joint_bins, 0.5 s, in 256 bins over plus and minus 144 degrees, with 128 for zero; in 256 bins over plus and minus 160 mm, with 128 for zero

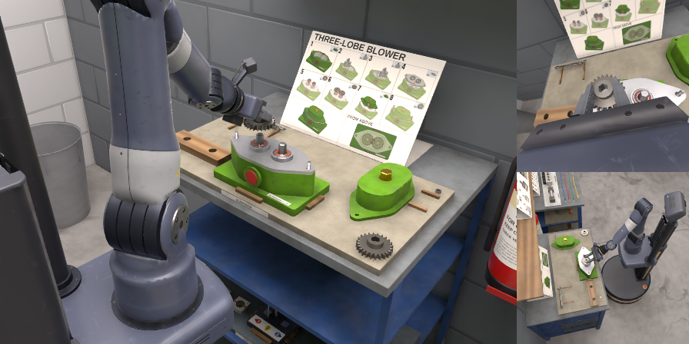R joints -30 11 120 -107 17 -61, 479 171 194, 81 15 -57, 18 -98 0, 33. Torso joints 526. Base. Camera -256 -579 685, 59 61 -53, 72 -70 0

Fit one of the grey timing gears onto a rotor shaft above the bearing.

128 129 129 120 128 136 0 128 128 128 128
